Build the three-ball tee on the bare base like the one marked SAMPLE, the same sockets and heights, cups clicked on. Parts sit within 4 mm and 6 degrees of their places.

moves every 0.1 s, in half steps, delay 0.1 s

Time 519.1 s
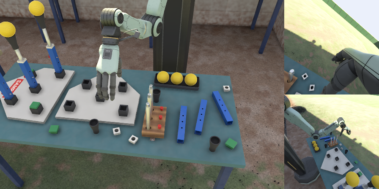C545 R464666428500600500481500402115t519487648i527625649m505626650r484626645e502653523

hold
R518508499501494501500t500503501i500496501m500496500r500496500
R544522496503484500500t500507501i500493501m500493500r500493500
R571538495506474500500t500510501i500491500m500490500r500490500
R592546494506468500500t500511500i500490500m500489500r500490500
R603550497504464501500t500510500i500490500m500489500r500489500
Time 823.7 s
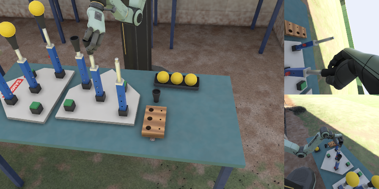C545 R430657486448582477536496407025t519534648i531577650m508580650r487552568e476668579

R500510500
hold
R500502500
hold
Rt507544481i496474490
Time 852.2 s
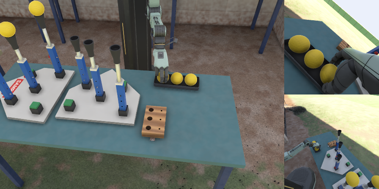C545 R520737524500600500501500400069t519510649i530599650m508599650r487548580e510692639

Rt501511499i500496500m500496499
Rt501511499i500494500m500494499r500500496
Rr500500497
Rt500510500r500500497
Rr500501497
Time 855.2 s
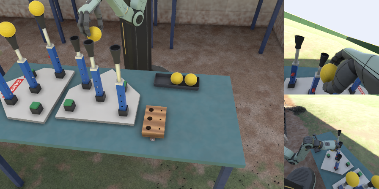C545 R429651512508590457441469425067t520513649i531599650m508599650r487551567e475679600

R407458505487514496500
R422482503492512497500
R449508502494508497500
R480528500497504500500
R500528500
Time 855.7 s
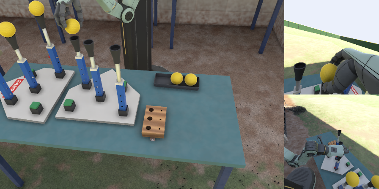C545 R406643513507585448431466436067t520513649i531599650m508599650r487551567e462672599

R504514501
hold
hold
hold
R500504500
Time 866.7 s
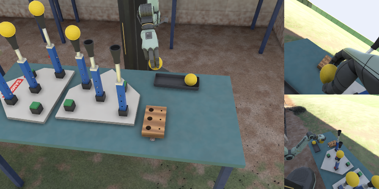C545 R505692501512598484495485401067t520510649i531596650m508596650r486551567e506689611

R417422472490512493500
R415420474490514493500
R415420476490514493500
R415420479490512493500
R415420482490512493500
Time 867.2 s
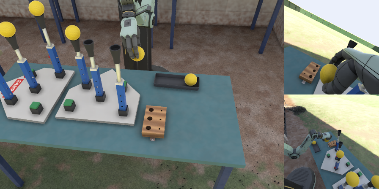C545 R482670493517595473482477405067t520510649i531596650m508596650r486551567e495683596

R415418482490512493500
R415418485490512493500
R415420488490512493500
R412422490490512493500
R411424492490512493500
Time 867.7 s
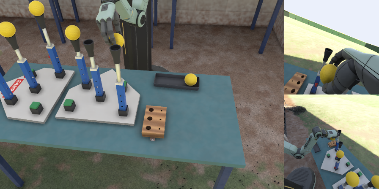C545 R458648488521591463469470410067t520510649i531596650m508596650r486551567e479673584

R408432495490512493500
R407446496492512494500
R417472498493510496500
R435498499494508494500
R465518501
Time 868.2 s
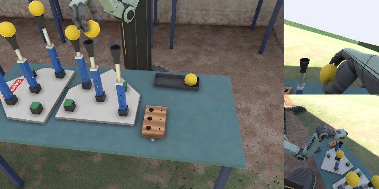C545 R433632486522586454458466416067t520510649i531596650m508596650r486551567e463662580

R493528501
R501522501
hold
hold
R500506500
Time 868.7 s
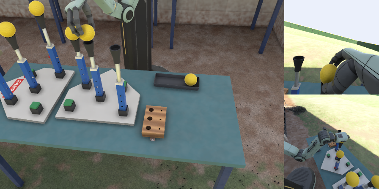C545 R429636486523585453456465417067t520510649i531596650m508596650r486551567e463664583

R500514500
R501516499
R500512500
R500508500
R499506501
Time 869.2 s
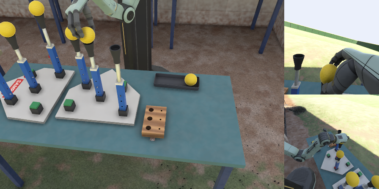C545 R429640486523585453456465417067t520510649i531596650m508596650r486551567e464665584

hold
R501500501
hold
hold
Rt500508500i500496500m500495499
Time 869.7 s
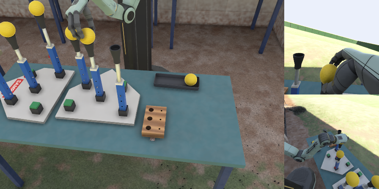C545 R429641486523585452456465417067t520509649i531596650m508596650r486551567e465666585

Rt500503500i500499500m500498500
Rt500499500i500501500m500501500
hold
Ri500501500m500501500
R500500500t500499500i500501500m500501500
Rt500497500i500503500m500503500
Rt500493500i500509500m500509500r500499504
Rt500494500i500510500m500510500r500499506
Rt500498500m500507500r500499507
Rt500502500r501499507
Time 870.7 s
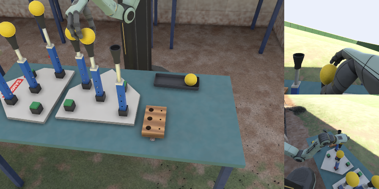C545 R429641486522585452456465417086t520502649i531607650m508607650r486550572e465666585

Rr501499506
Rr501499504
Rr500499502
Rr500499501
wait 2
R494476511t500498500i500502500m500503500
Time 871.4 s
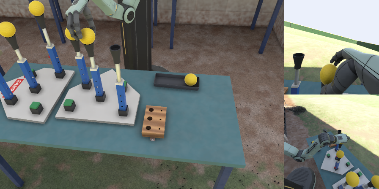C545 R429641486523585452456465417085t520504649i531608650m508608650r487548579e465666585

R490452521
R487442527
R495448524
R531466506504496504500
R574492487507490507500
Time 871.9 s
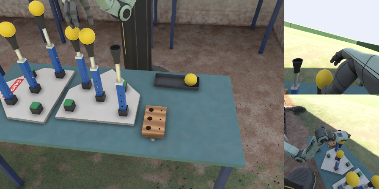C545 R427629491522585453456465417089t520502649i531610650m508611650r487548579e459661583

R604520474510486510500
R612544474513486510500
R605562481511486509500
R596574490511484506500
R591584495513482504500
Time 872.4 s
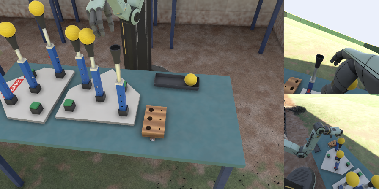C545 R455639486520591464470471409089t520502649i531610650m508611650r487548579e473665578

R586588497513482504500
R588588498513484504500
R589586500513484504500
R592582503510484504500
R596578507508486506500
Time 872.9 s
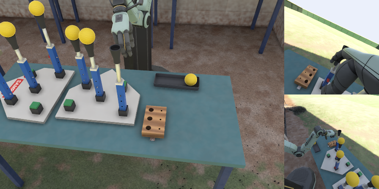C545 R479663486520596478486481403089t520502649i531610650m508611650r487548579e488675584

R600574514510486507500
R602570518508486506500
R602568524507486507500
R603566528507486507500
R601564532507484507500
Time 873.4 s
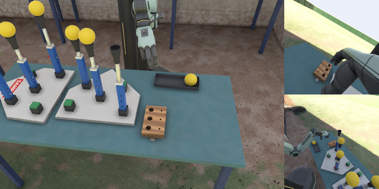C545 R507684491515598489500488401089t520502649i531610650m508611650r487548579e502683594

R603564537506482509500
R601562541504482507500
R601558544504484507500
R601558546506482509500
R600558548504480510500
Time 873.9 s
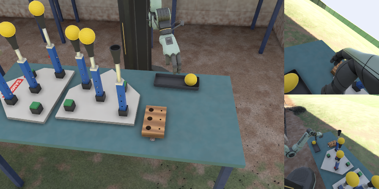C545 R535701502508600496517494402089t520502649i531610650m508611650r487548579e512688607

R596556552503482509500
R591556553504482507500
R576554546503484506500
R555552533503488503500
R531548517
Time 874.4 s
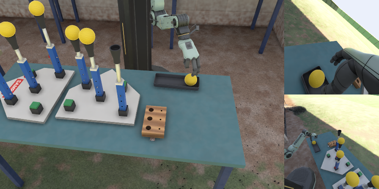C545 R559716515500600499533499406089t520502649i531610650m508611650r487548579e516690617

R510540504
R500524500500500500500
hold
hold
hold
R499514499
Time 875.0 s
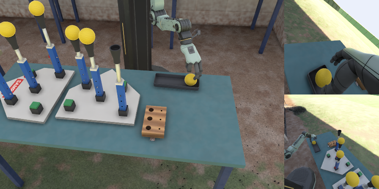C545 R561724517500600500535500406089t520502649i531610650m508611650r487548579e516690620

R499528499
R500538500
R500542500
R499538501
R499532501
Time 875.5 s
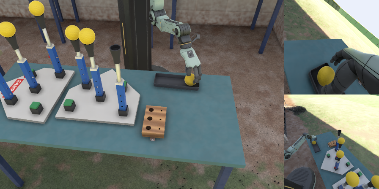C545 R561731517500600500535500406089t520502649i531610650m508611650r487548579e515691622

R500524500
R500516500
R500508500
hold
hold
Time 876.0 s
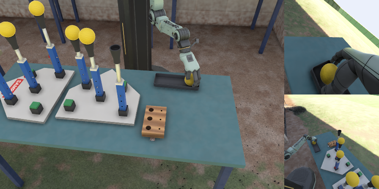C545 R561737517500600500535500406089t520502649i531610650m508611650r487548579e515691623

Rt500502500i500497500m500498500
Rt500506500i500494500m500495500
hold
Rt500505500i500494500m500495500
Rt500505500i500494500m500495500
Rt500505500i500494500m500495500
Rt500505500i500494500m500495500
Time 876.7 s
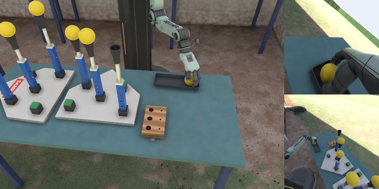C545 R561737517500600500534500406074t520509649i531601650m508604650r487548579e515691623

Rt499500500i500499500m500495500
Rt500499500m500495500
Rt500501500i499499500m500499500
Rt500506500i499497500m500499499
Rt500511500i499495500m500498499r500500497
Rt501512500i500495500m500496499r500500496
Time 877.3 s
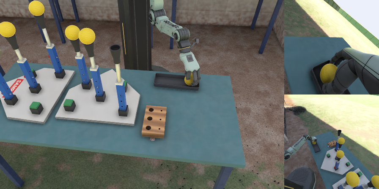C545 R561737517500600500534500406069t519510649i531599650m508599650r487548579e515691623

hold
Ri500494500m500495500r500500497
Rr500500497
Rm500495499r500500497
R500496500t500511499r500501497
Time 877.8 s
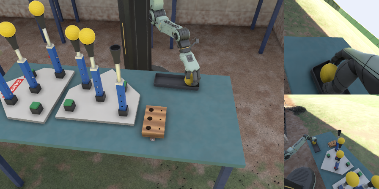C545 R561737517500600500534500406067t520512649i531598650m508599650r487548574e515691623

R500476500r500501497
R500450497
R494436491499502499500r500501497
R486434480499504496500
R468430456499506493500
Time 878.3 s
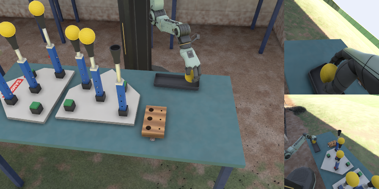C545 R560728516500600499534499406067t519512649i531598650m508599650r487549570e515691621

R453424434496508490500t501511500r499502499
R443420424494510489500
R439422426494510489500
R437422427493510490500
R436422431493512490500
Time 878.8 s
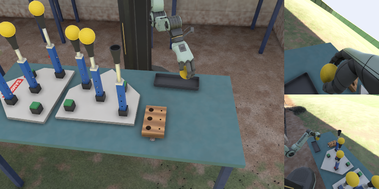C545 R548708499510599495526493404067t519512649i531598650m508599650r486552568e515688607

R436420434493512487500
R433418437493510487500
R430416440492510489500
R430414445490510490500
R428414450492508491500
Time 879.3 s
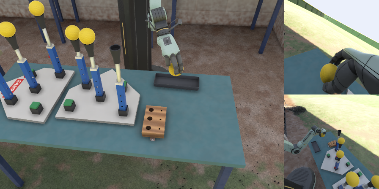C545 R530685480520597487515484402067t519512649i531598650m508599650r486552568e509681590

R427412454493508490500
R426410458492510489500
R424410462492510491500
R424408468492508491500
R423408472492508491500
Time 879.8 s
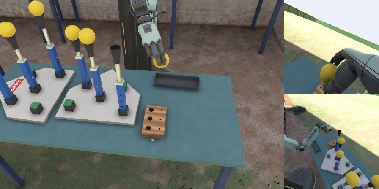C545 R510661468528594478505476403067t519512649i531598650m508599650r486552568e499671574

R421408476492510491500
R421408479492510491500
R418410485494508491500
R415414488494508491500
R408422489493508493500
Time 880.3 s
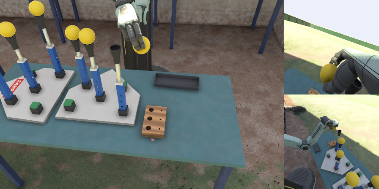C545 R488636461534589470495469405067t519512649i531598650m508599650r486552568e485658563

R405436492494506494500
R414464495494506494500
R431492495496506496500
R460518497
R489530500
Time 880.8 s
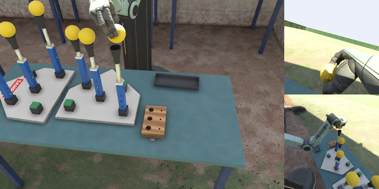C545 R465623458537585464488466407067t519512649i531598650m508599650r486552568e471647561

R503522500500500500500
R504506501
hold
hold
R500504500
